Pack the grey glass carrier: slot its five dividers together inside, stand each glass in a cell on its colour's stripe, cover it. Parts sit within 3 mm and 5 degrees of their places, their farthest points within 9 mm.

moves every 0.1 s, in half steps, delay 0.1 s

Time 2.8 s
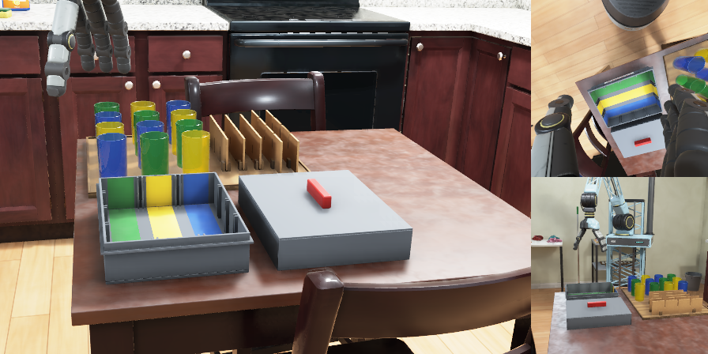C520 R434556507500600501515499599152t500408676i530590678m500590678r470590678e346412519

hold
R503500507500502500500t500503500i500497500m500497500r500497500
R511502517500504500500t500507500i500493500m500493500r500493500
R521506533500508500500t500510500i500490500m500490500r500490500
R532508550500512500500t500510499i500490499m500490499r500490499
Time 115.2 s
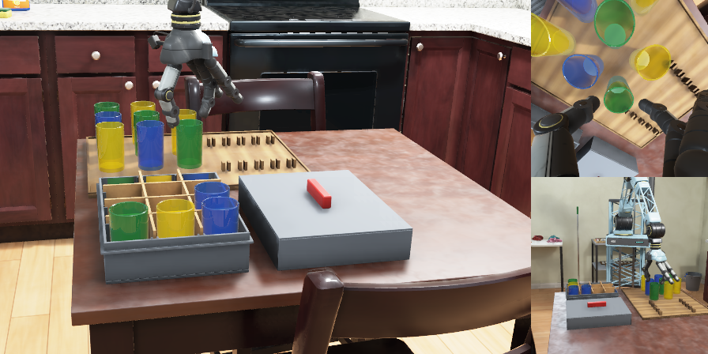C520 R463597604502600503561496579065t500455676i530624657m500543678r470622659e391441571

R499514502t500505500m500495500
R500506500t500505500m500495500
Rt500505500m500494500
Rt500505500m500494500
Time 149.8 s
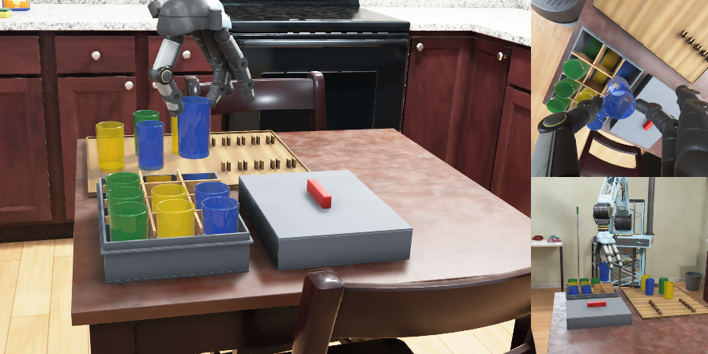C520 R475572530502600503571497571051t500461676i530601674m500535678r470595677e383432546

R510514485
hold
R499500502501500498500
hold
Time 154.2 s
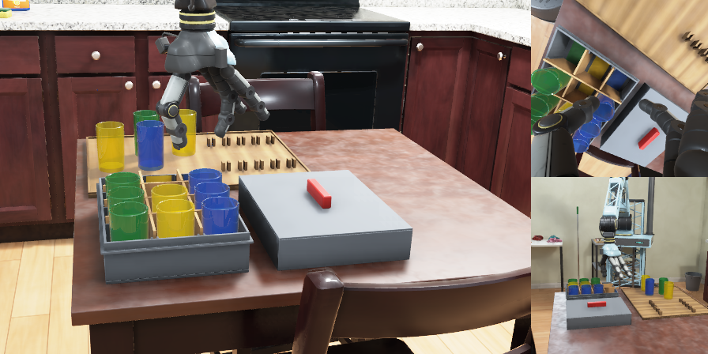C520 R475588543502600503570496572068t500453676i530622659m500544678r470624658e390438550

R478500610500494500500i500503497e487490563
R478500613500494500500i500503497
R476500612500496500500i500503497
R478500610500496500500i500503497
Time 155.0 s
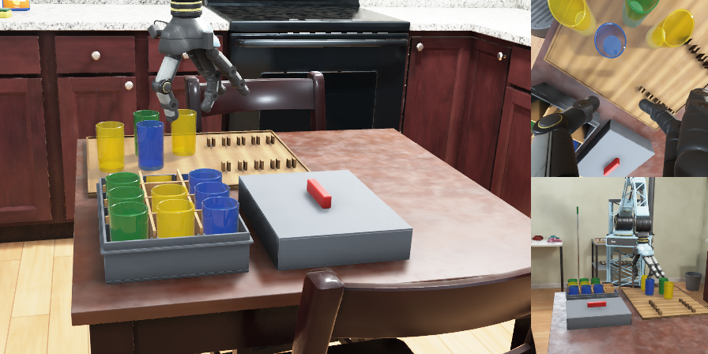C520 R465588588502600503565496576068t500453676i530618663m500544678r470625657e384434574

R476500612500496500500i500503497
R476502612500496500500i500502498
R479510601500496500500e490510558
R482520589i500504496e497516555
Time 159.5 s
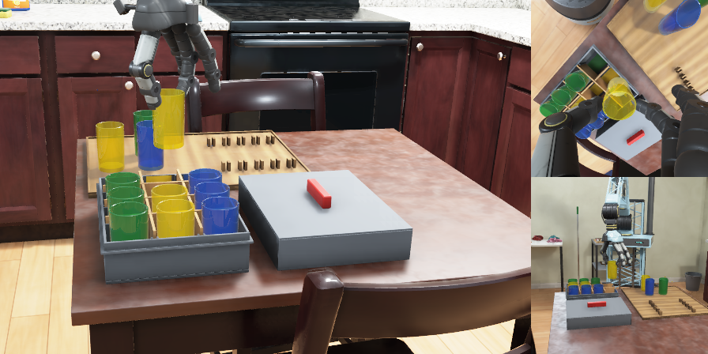C520 R461571540502600504552496586048t500463676i530595676m500534678r470594676e374424549

R503512401498498499500
R502518425e515516469
R501522455e515516484
R499514483e509510494
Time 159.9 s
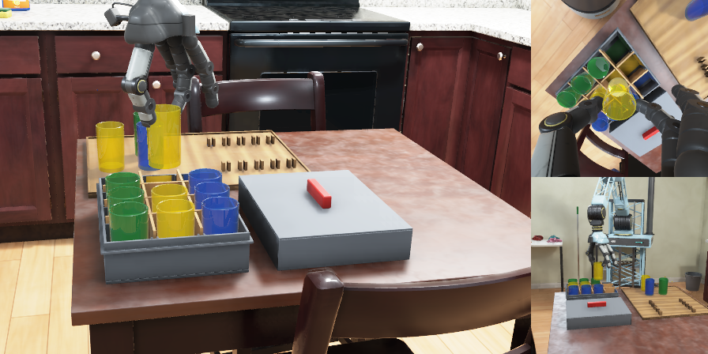C520 R462574522502600503551496586048t500463676i530595676m500534678r470594676e376426540

Re504504498
R500498500500500500500
hold
hold
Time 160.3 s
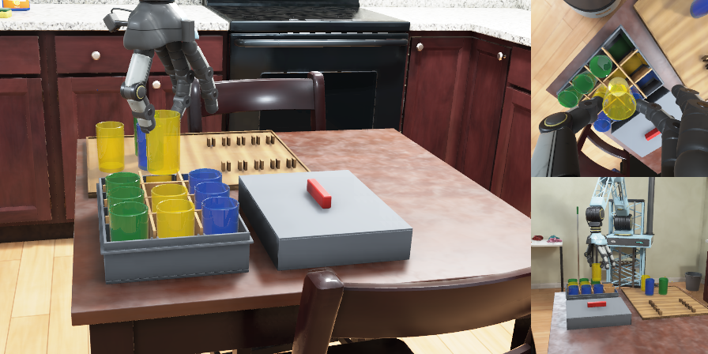C520 R462575520502600503551496586048t500463676i530595676m500534678r470594676e377427539

R502514501
R502532501
R503554499
R501568498
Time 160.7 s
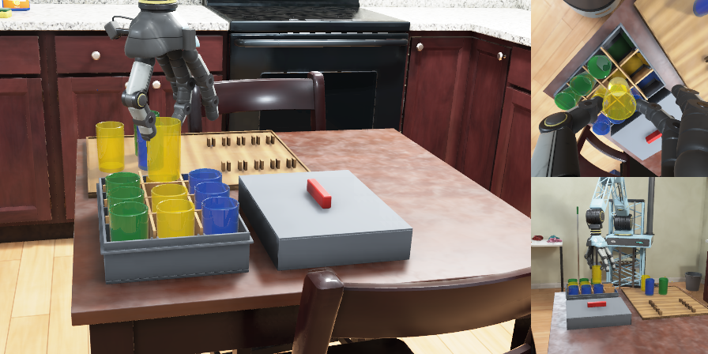C520 R462580521502600503551496586048t500463676i530595676m500534678r470594676e379429538

R500578500
R500578500
R499566502
R497550501
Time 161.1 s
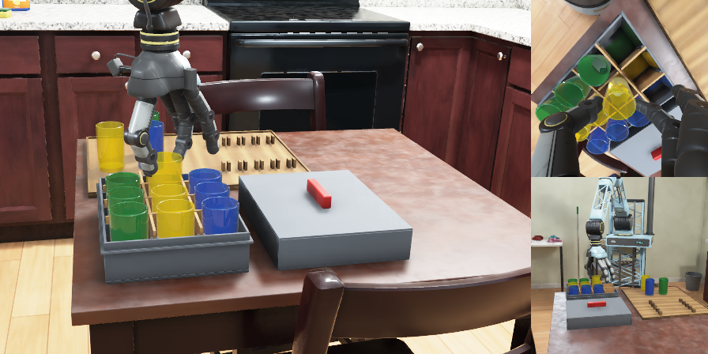C520 R462595520502600503551496586048t500463676i530595676m500534678r470594676e387436536

R499532502e519520500
R500522500e513514502
Re506508502
hold
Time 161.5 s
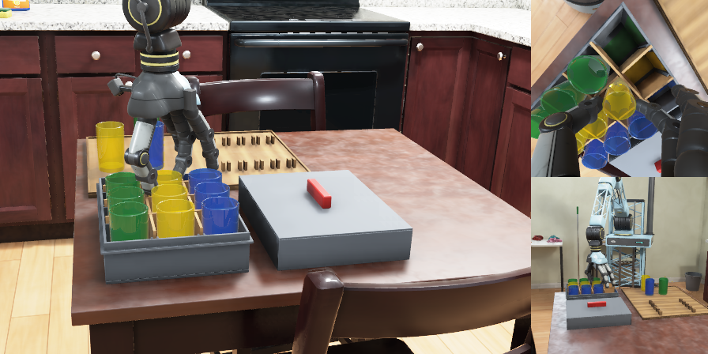C520 R462602521502600503551496586048t500463675i530595676m500534678r470594676e391441536

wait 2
R500502500t500510498m500484497
Rt500504499m500494499
Rt500499500m500501500
hold
Rt500499500
R500498500t500499500m500500499
R498484499t500497500i500504498m500503500r500504498
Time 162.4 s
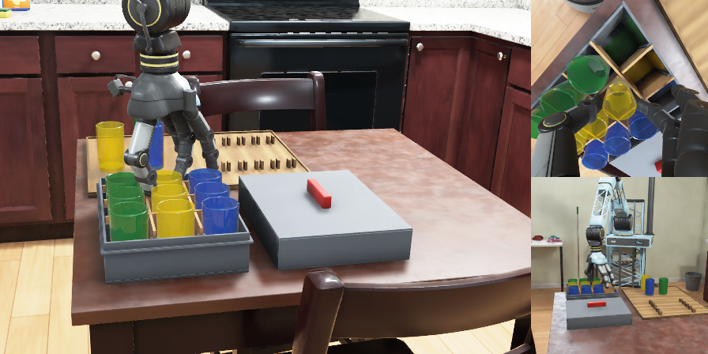C520 R462602521502600503551496586052t500461675i530595676m500537678r470594676e391441536

R499466502t500492500i500512494m500507500r500513494
R498448506t500492500i500517491m500508500r500516491
R495440518t500494500i500516490m500505500r500520488
R489450546502502501500i500515490r500517488
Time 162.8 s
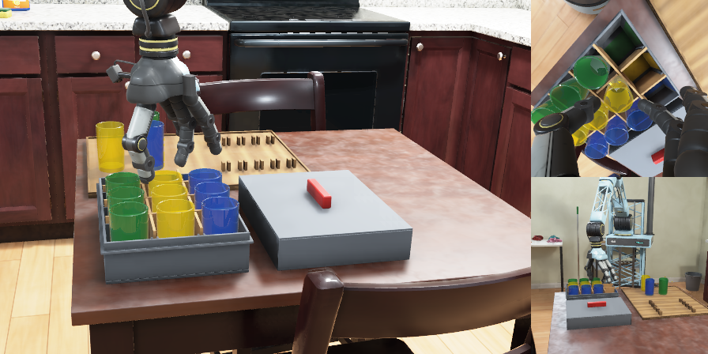C520 R462595521502600503551496586065t500455675i530608669m500543678r470607669e388438536

R483464573i500512491r500513491
R478482595499504502500i500509493r500507494
R474494608499506502500
R474498612500506500500i500503497r500502498e488484569
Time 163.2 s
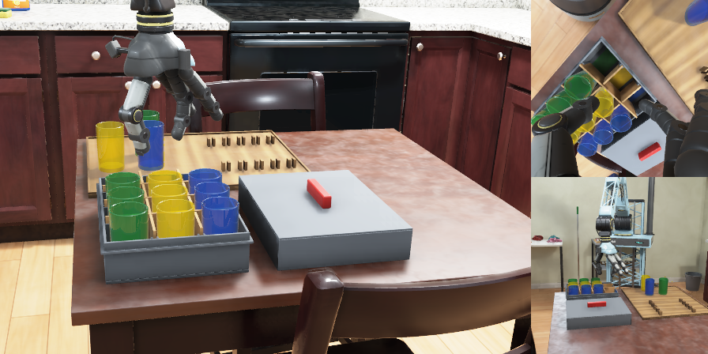C520 R458588537502600503552496585068t500453675i530622659m500544678r470623658e382431544

R475500610500506500500
R475500610500506500500
R474500612502506501500
R473500609502504501500
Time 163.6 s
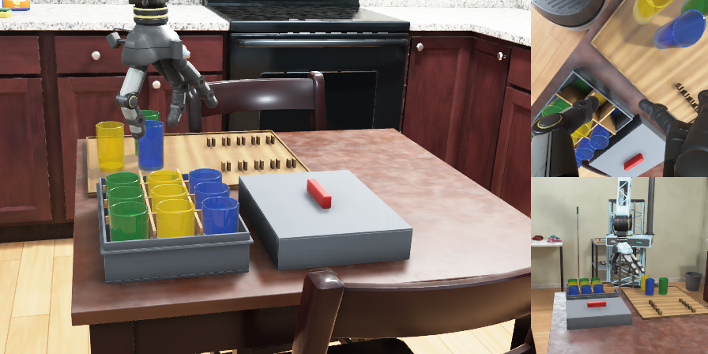C520 R453588559502600503556497582068t500453675i530624657m500544678r470625657e379428558

R473500609502504501500
R474500612500506500500
R475502610500506500500
R476510602500504500500e489504564
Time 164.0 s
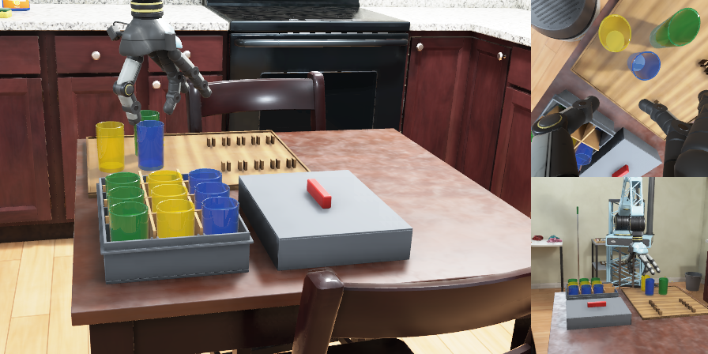C520 R447588582502600503560496580068t500453675i530624657m500544678r470625657e376426570

R478520588e496510557
R485528562502502501500
R492530533
R499520509
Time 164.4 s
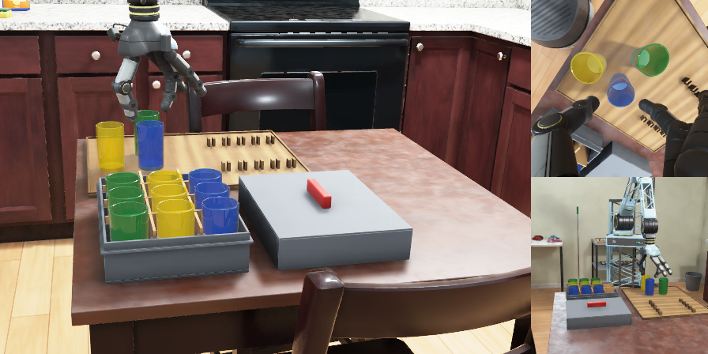C520 R443593598502600503561497579068t500453675i530624657m500544678r470625657e375428581

R499508502501500498500
hold
hold
hold
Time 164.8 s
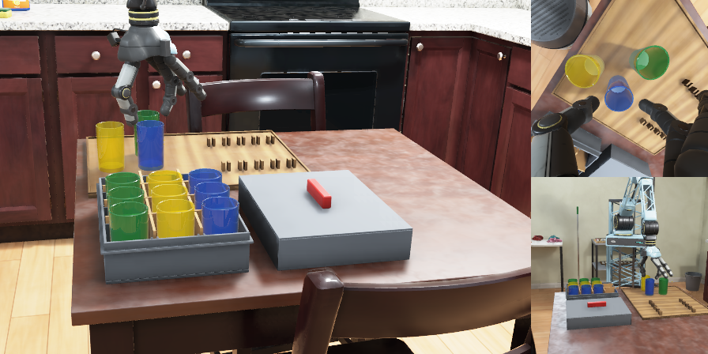C520 R443594598502600503561496579068t500453675i530624657m500544678r470625657e376430582

R501514498t500503500m500497500
R501528498t500505500m500495500
R501534498
R500528500t500505500m500495500
R500516500t500504500m500495500
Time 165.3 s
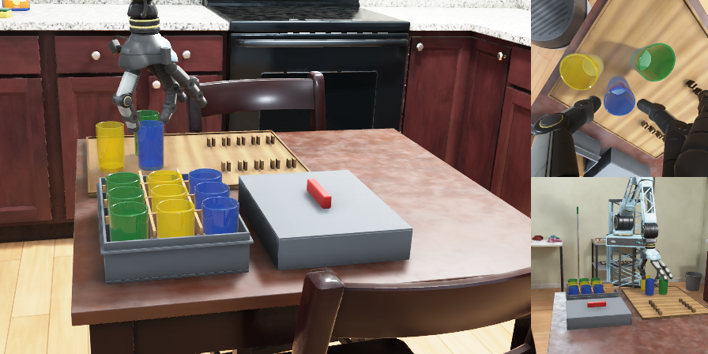C520 R443599598502600503561496579061t500457675i530624657m500540678r470625657e379432582

Rt500505500m500495500
Rt500504500m500495500
Rt500504500m500500501
Rt500502500i500500501m500496499r500499501
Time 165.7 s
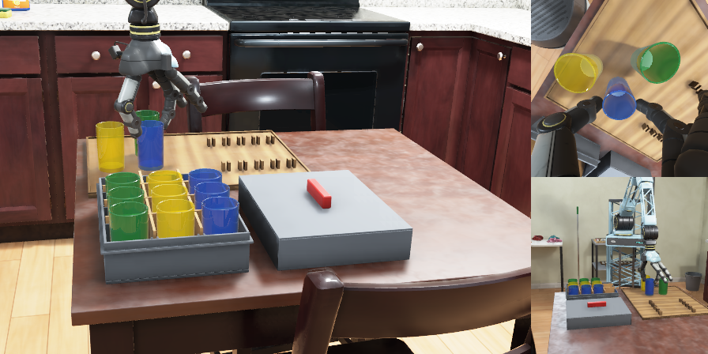C520 R443601598502600503561496579052t500461676i530624657m500536678r470625657e381434583

R500496500t500507499i500497503m500488497r500495505
R500484500t500511497i500493506m500480494r500493506
R498464499t500513497i500493506m500479494r500493506
R498438499t500514497i500492506m500479495r500492506
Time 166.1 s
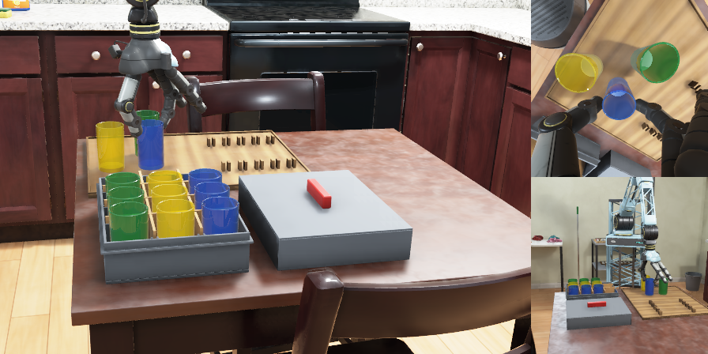C520 R443600598502600503561496579049t500462676i530622660m500534677r470621660e380433583

R498416499i500492506r500492506
R501406498500502500500t500514497i500492506r500492506
R503408492499504502500i500492505r500492505
R514424471499504502500i500492505r500492505
